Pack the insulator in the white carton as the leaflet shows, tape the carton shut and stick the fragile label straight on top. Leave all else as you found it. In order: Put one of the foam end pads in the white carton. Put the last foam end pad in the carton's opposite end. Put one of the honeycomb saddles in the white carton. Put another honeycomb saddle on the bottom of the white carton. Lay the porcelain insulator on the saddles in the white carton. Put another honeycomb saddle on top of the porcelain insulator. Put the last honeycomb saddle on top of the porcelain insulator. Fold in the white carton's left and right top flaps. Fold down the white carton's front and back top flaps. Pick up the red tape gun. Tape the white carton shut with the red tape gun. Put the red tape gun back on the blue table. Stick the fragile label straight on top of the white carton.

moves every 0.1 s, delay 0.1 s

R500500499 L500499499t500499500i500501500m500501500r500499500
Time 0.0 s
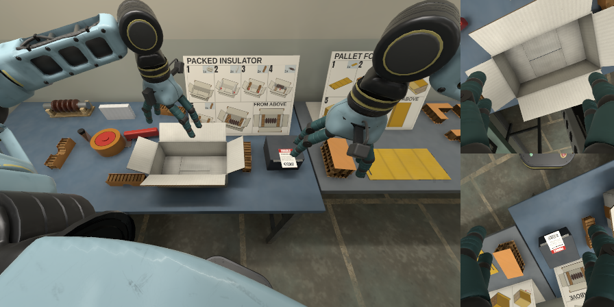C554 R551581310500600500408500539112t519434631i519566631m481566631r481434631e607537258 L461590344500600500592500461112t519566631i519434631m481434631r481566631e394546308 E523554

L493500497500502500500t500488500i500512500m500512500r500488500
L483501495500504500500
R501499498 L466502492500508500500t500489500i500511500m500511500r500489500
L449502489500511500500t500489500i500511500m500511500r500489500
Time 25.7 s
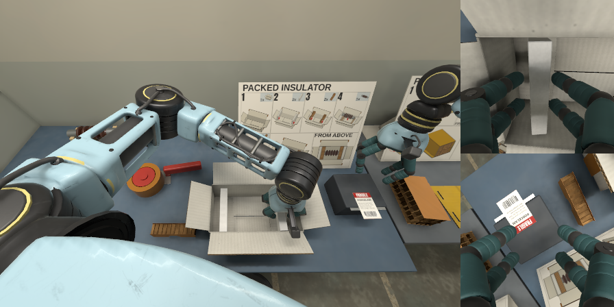C554 R592604314490597478414503552045t519469631i519531631m481531631r481469631e614550251 L535631297509599505400509502031t518524631i519476631m481476631r481523631e462568329 E523554

L498489500
L497478500t500506500i500494500m500494500r500506500e498487503
L495464500500501500500t500507500i500494500m500493500r500507500
L493453500500504500500m500493500r500507500
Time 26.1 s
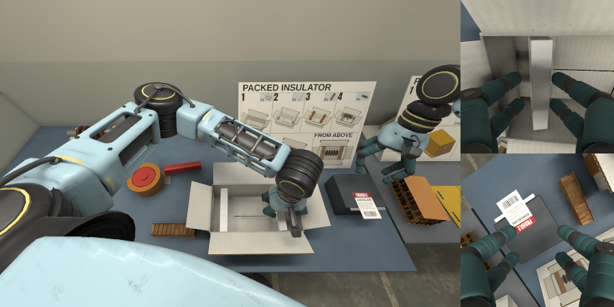C554 R592604314490597478414503552045t519469631i519531631m481531631r481469631e614550251 L535628297509599505400509502034t518524631i519474631m481476631r481524631e462567329 E523554

L489443503500513502500
L482441509501524503500
L467454520501531504500t500501500
L451474531501534505500
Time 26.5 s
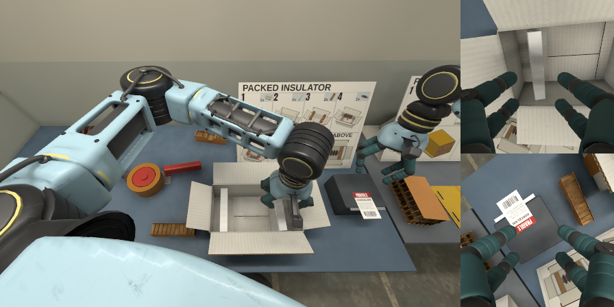C554 R592604314490597478414503552045t519469631i519531631m481531631r481469631e614550251 L532611299509599504401508514045t518530631i519469631m481469631r481531631e459558331 E523554

L440489539501533505500
L435497543501533505500
L434499544501533505500
L435500546501534505500e431496484
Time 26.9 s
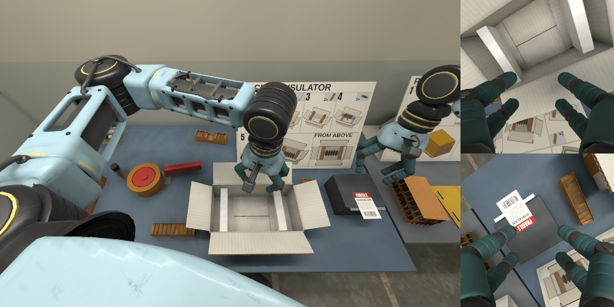C554 R592604314490597478414503552045t519469631i519531631m481531631r481469631e614550251 L513604312506600503416504554046t518531631i519469631m481469631r481531631e433555331 E523554

L440500550501534505500
L445500556501534505500
L453500562500534505500
L460501567500535505500
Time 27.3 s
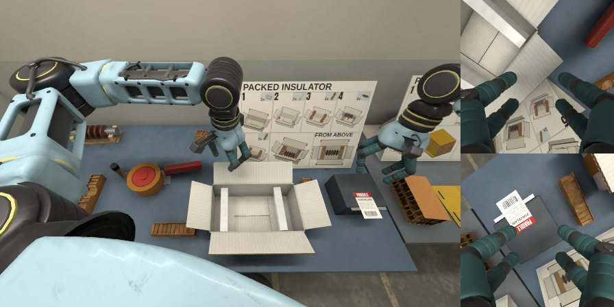C554 R592604314490597478414503552045t519469631i519531631m481531631r481469631e614550251 L494603330503600502442500582046t518531631i519469631m481469631r481531631e415554325 E523554

L468503571500534505500
L475507574500534504500
L479516572500533504500e513501507
L481528568500531504500
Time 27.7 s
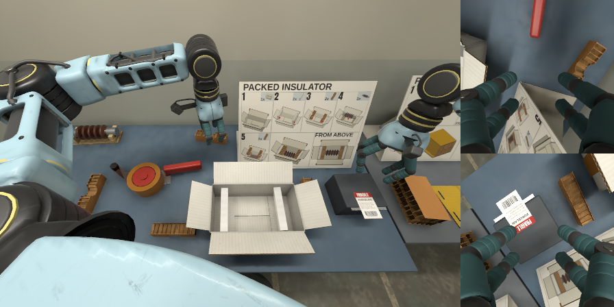C554 R592604314490597478414503552045t519469631i519531631m481531631r481469631e614550251 L484605353499600500478500598046t518531631i519469631m481469631r481531631e414555325 E523554

L483540558500528504500
L486547547500524503500
L490545534501518502500
L493537522501513501500
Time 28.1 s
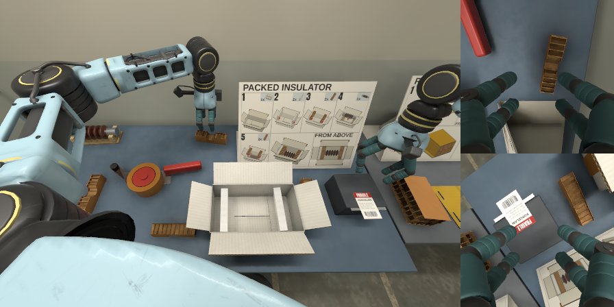C555 R592604314490597478414503552045t519469631i519531631m481531631r481469631e614550251 L479618372496600499509501600046t518531631i519469631m481469631r481531631e420559327 E523554

L495523512
L497512505
hold
hold
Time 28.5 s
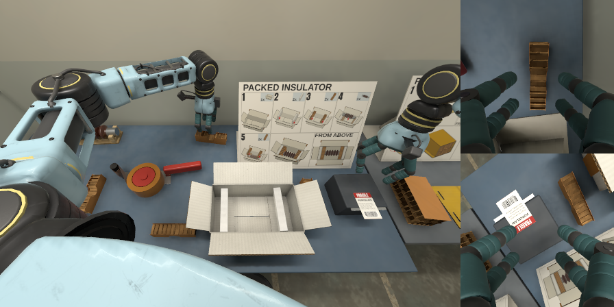C555 R592604314490597478414503552045t519469631i519531631m481531631r481469631e614550251 L478625377495600500517501599046t518531631i519469631m481469631r481531631e422561327 E523554

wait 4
L500499498
L501499498
hold
hold
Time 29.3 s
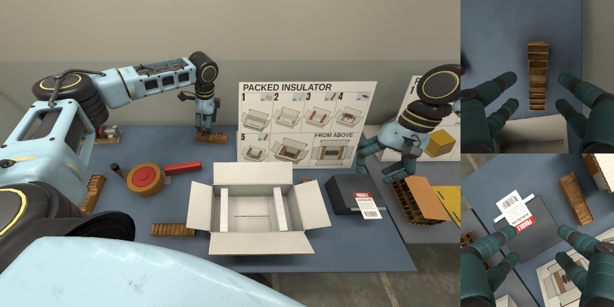C554 R592604314490597478414503552045t519469631i519531631m481531631r481469631e614550251 L478626377495600501517500599046t518531631i519469631m481469631r481531631e422561327 E523554

hold
L501509499m500501500r500499500
L503519499t500496499i500506499m500506499r500494499
L505529499t500497500i500502500m500502500r500498500
L507533499501501500500t500497499i500505499m500505499r500495499
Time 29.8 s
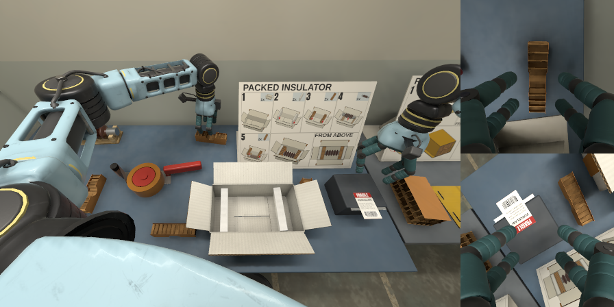C554 R592604314490597478414503552045t519469631i519531631m481531631r481469631e614550251 L479629377495600500517501599042t518530631i519471631m481471631r481529631e424563328 E523554

L505532499t500501500i500499500m500500501r500500501
L503526498t500495500i500505500m500505500r500495500
L500516498t500490501i500509501
Li500506501m500505500r500495500
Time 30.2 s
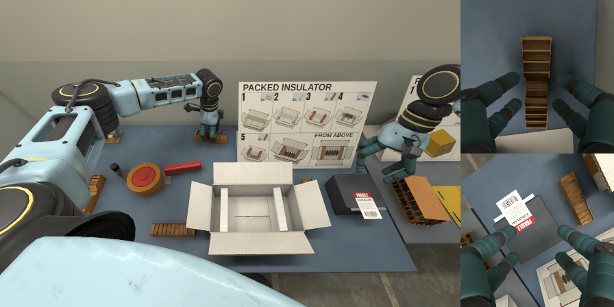C555 R592604314490597478414503552045t519469631i519531631m481531631r481469631e614550251 L480639376495600501518500598039t518528630i519473630m481473631r481527631e426566328 E523554

L500502499t500496500m500505500r500495500
Lt500501500i500499500m500505500r500496500
Lt500498499i500503499m500502500r500499500
Lt500493498i500508497m500506498r500495498
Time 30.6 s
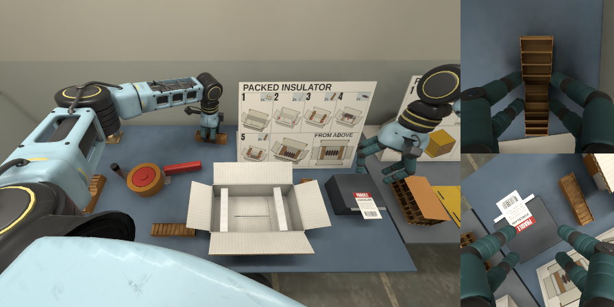C554 R592604314490597478414503552045t519469631i519531631m481531631r481469631e614550251 L480641376495600501518500598028t518522631i519477631m481478631r481522631e426567328 E523554

Lt500491498i500511497m500508498r500492498
L499498499m500508497
L499488499
L500477499500499500500t500494498r500493498e498489501
L501463496500494499500e495485501
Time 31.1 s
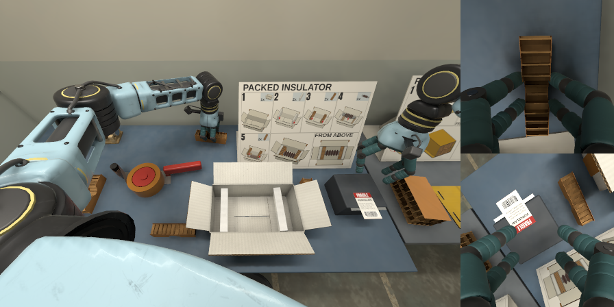C555 R592604314490597478414503552045t519469631i519531631m481531631r481469631e614550251 L480639376495600501518500598025t518519631i519478631m481479631r481521631e426567328 E523554

L502452493500488497500e491481500
L504439490500480493500
L505431485501473491500
L507430473500467489500
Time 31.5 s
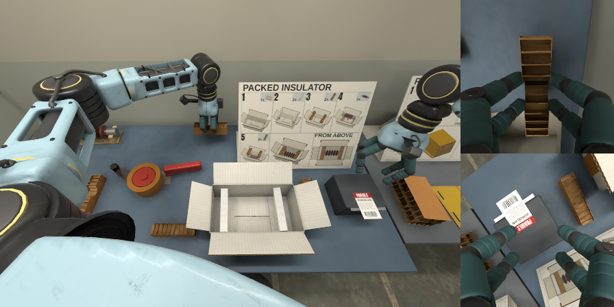C555 R592604314490597478414503552045t519469631i519531631m481531631r481469631e614550251 L482620374501600502499498600025t518519631i519478631m481479631r481520631e420559327 E523554

L508436459499463488500
L508452443497462488500
L508470431496463488500
L509485423495465488500e467497478
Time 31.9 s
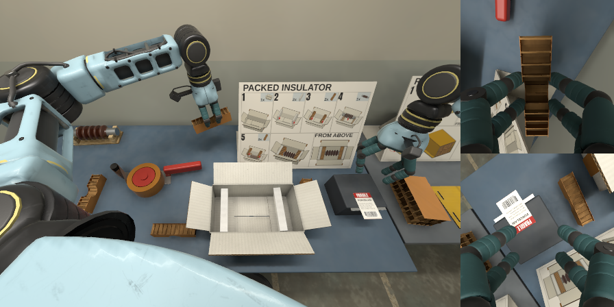C554 R592604314490597478414503552045t519469631i519531631m481531631r481469631e614550251 L484603361512599503463501593025t518519631i519478631m481479631r481520631e412556323 E523554

L512495419494466488500e471497479
L519499420492467488500
L528501423491467487500
L540501430490468487500
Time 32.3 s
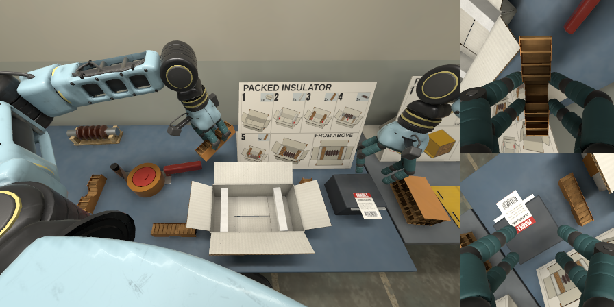C554 R592604314490597478414503552045t519469631i519531631m481531631r481469631e614550251 L491601333525597505428515568025t518519631i519478631m481479631r481520631e402555316 E523554

L550500436489468487500
L560500443489469487500e543505530
L565501447489470487500
L565506449489471487500
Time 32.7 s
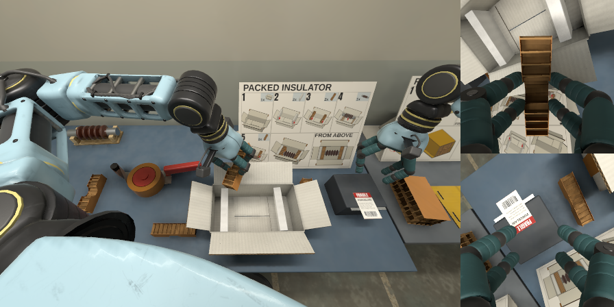C554 R592604314490597478414503552045t519469631i519531631m481531631r481469631e614550251 L508601313536593506412532535025t518519631i519478631m481479631r481520631e414556324 E523554

L557512451490473488500
L535519459492480490500
L512523469494487493500
L498519481
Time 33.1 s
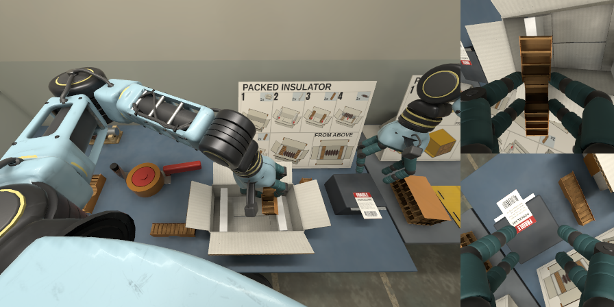C554 R592604314490597478414503552045t519469631i519531631m481531631r481469631e613550251 L522606300544590508410543509025t518519631i519478631m481479631r481520631e429561330 E523554

hold
hold
hold
hold
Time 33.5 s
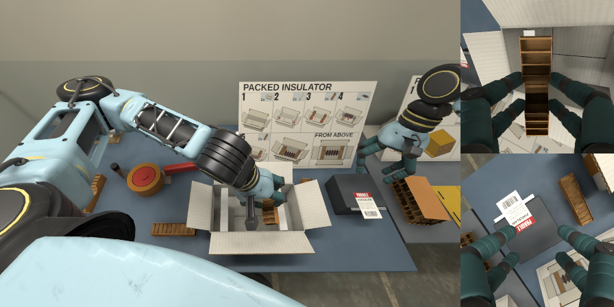C554 R592604314490597478414503552045t519469631i519531631m481531631r481469631e614550251 L521609298545589507411545506025t518519631i519478631m481479631r481520631e429564330 E523554

hold
L507506502501500499500
L512513504502500498500
L508518501502500498500
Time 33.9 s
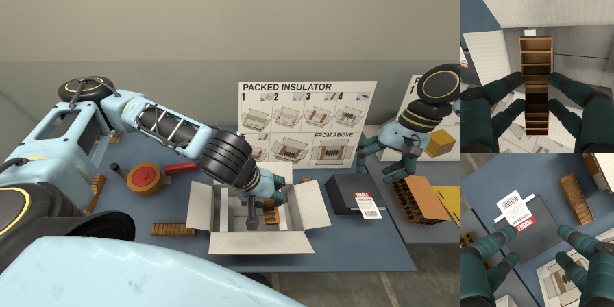C554 R592604314490597478414503552045t519469631i519531631m481531631r481469631e614550251 L523610298545589507411545507025t518519631i519478631m481479631r481520631e430564330 E523554

L499519495501500498500
L495516493498500498500
L495514493494500498500
L496516497490500497500
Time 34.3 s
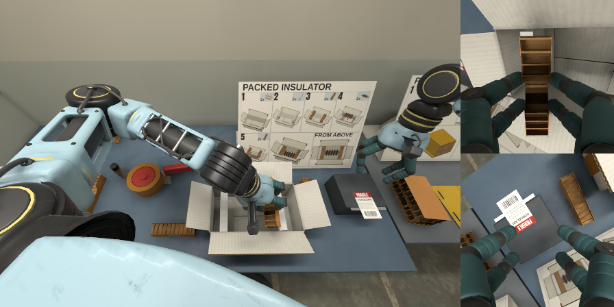C554 R592604314490597478414503552045t519469631i519531631m481531631r481469631e614550251 L523617297548588506412547506025t518519631i519478631m481479631r481520631e429568329 E523554

L497522501488500496500
L498530503490501496500
L499537502494501497500e488513492
L500541501
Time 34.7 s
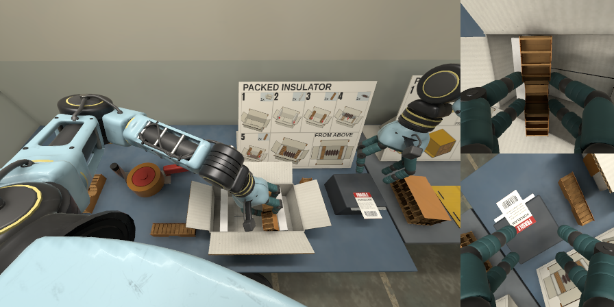C554 R592604314490597478414503552045t519469631i519531631m481531631r481469631e614550251 L523626298551586496414551501025t518519631i519478631m481479631r481520631e423572326 E523554

L502540500499500499500
L508529499
L513517499
L518507499
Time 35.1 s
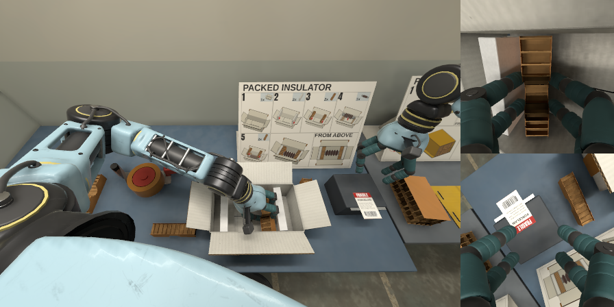C554 R592604314490597478414503552045t519469631i519531631m481531631r481469631e614550251 L525637298552586495414552500025t518519631i519478631m481479631r481520631e425578325 E523554

L520502499
L520500499
L518500499500500501500
L511500500500500504500
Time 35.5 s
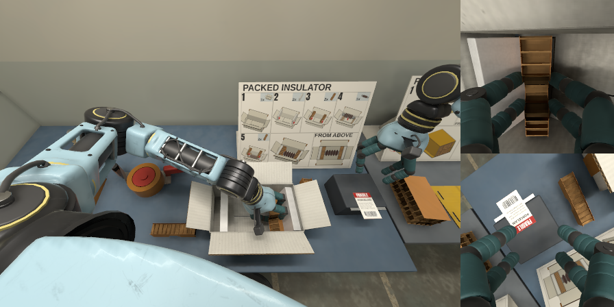C554 R592604314490597478414503552045t519469631i519531631m481531631r481469631e614550251 L532638298551586495414551500025t518519631i519478631m481479631r481520631e432580326 E523554

L504501500500500507500t500495498i500508498m500506498r500495498
Lt500498500i500503500m500502500r500498500
Lt500501500i500499500m500499500r500501500
Lt500503500i500497500m500497500r500503500
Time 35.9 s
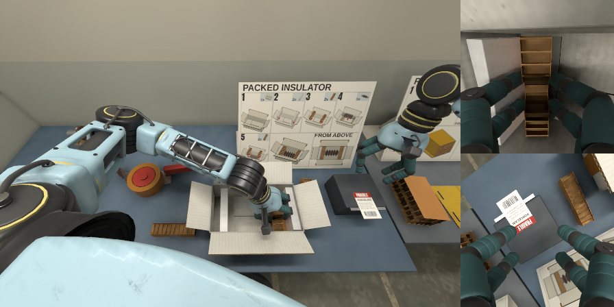C554 R592604314490597478414503552045t519469631i519531631m481531631r481469631e614550251 L533638298546589495411546500027t518520631i519477631m481478631r481521631e436579327 E523554

Lt500504500i500496500m500496500r500504500
hold
Lt500503500i500499500m500498500
hold
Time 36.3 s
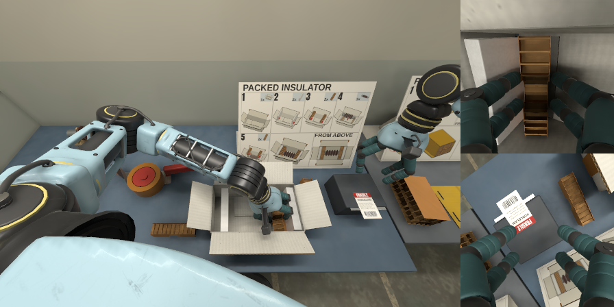C554 R592604314490597478414503552045t519469631i519531631m481531631r481469631e614550251 L533638298546589495411546500033t518524631i519474631m481475631r481525631e436579327 E523554

L499498499t500502500r500501500
L495489499m500499500
L490478499
L488464499
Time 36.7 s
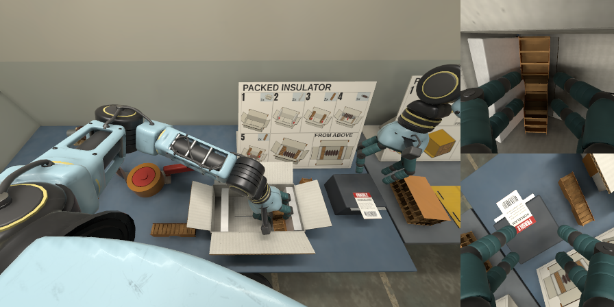C554 R592604314490597478414503552045t519469631i519531631m481531631r481469631e614550251 L532636298546589495411546500035t518526631i519474631m481475631r481525631e436579327 E523554

L488452499500500501500t500505500i500495500m500494500r500506500e491474507
L491441499e498468508
L491434500500500503500i500495500
L480439505500500505500
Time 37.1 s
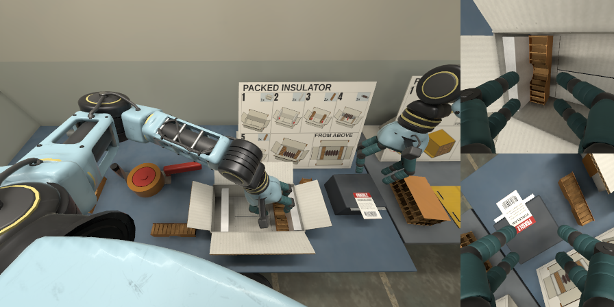C554 R592604314490597478414503552045t519469631i519531631m481531631r481469631e614550251 L528617298545589495411545500043t518530631i519470631m481470631r481530631e433568329 E523554

L464450513501500506500
L449469523501500507500
L439484531501500507500
L433494538500500507500
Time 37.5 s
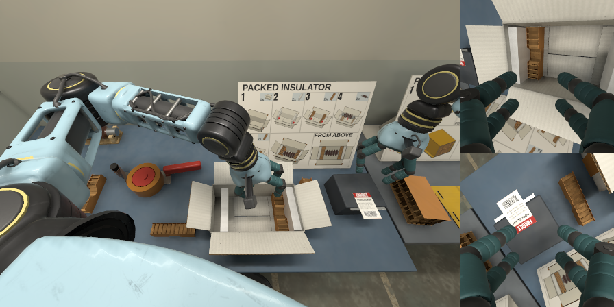C554 R592604314490597478414503552045t519469631i519531631m481531631r481469631e614550251 L514605305539592496408539500045t518531631i519469631m481469631r481531631e419560327 E523554

L430498541500500508500
L427499539500500508500
L424500535501500508500
L421500528501499508500
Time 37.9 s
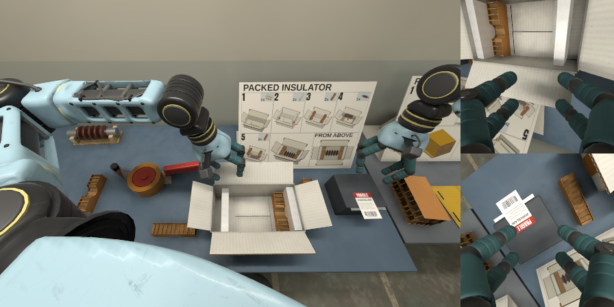C554 R592604314490597478414503552045t519469631i519531631m481531631r481469631e614550251 L491604318532595497405532501045t518531631i519469631m481469631r481531631e398557312 E523554

L419500523501499508500
L419500518501499508500
L419500515500500508500
L420500513500500508500e476490442
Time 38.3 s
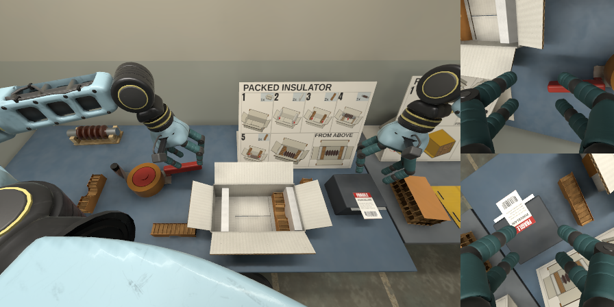C554 R592604314490597478414503552045t519469631i519531631m481531631r481469631e614550251 L465604326525597498403525500045t518531631i519469631m481469631r481531631e383552292 E523554

L420500511500500508500e482492444
L419500504501499508500e488495444
L419500497501499508500e492492442
L420499488501500508500e496493440
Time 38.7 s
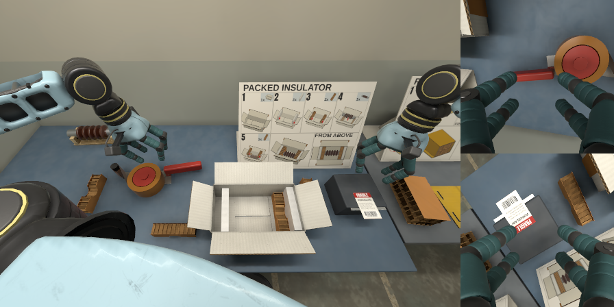C554 R592604314490597478414503552045t519469631i519531631m481531631r481469631e614550251 L438605329517599499401517500045t518531631i519469631m481469631r481531631e378549272 E523554

L420500482500500508500
L421501478500500508500
L422505476500499508500
L425515476500499508500
